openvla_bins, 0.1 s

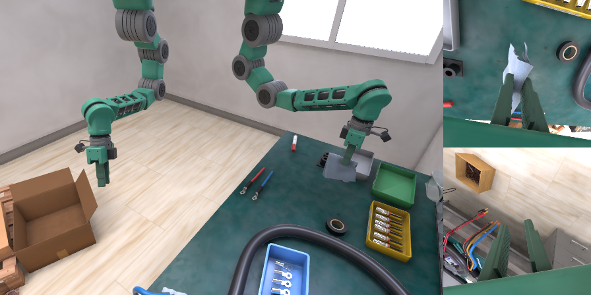R -397 129 854, 0 99 17, -6 -17 98, 24. L 420 57 864, -9 86 50, -54 37 -75, 13. Base. Camera 1439, 3 -82 -57

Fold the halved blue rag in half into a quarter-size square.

128 128 128 128 128 128 60 145 128 127 129 131 127 17 128 128 128
